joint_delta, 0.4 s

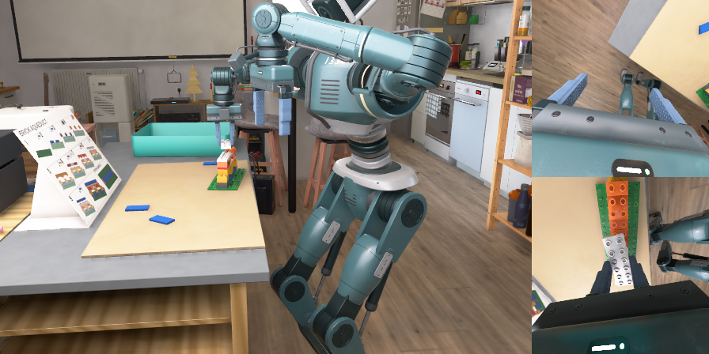R joints 73 80 -74 137 -93 91 -15, 304 -290 145, 0 1 -100, -95 33 0, 31. L joints 113 61 -91 110 -72 104 -128, 402 272 302, 1 -1 -100, 0 -100 1, 110. Torso joints 388. Base. Camera 826 1175 487, -40 -87 -29, -91 42 -2

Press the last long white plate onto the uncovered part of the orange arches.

R459645484519481430479471 L500500500500499500500500
